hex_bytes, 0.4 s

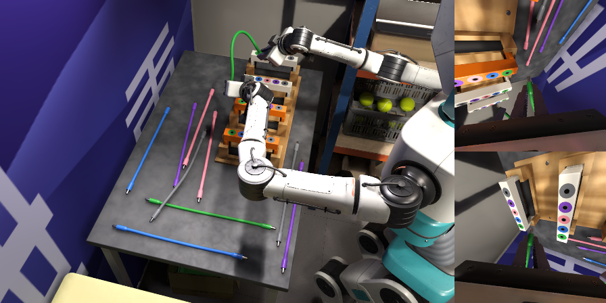R 129 933 1235, -38 68 63, -53 40 -75, 13. L 14 942 1080, -31 53 79, -94 -29 -18, 13. Base. Camera 1120, 0 77 64, 100 0 0

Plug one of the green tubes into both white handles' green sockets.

7626F3972889694B6FFFF65B62196277D63E5ECFF8800800800
